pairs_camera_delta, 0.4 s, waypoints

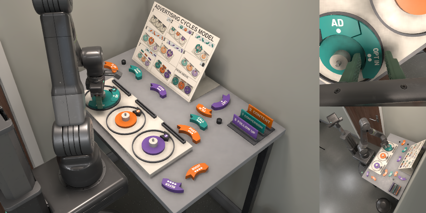R -245 -20 1470, 0 73 68, 3 68 -73, 42. Base. Camera 1040, 0 -73 -68

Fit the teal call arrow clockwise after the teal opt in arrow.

position x=+13 y=-12 z=-16 grip=+4 | base forward=+0 left=+0 turn_left=+0.0
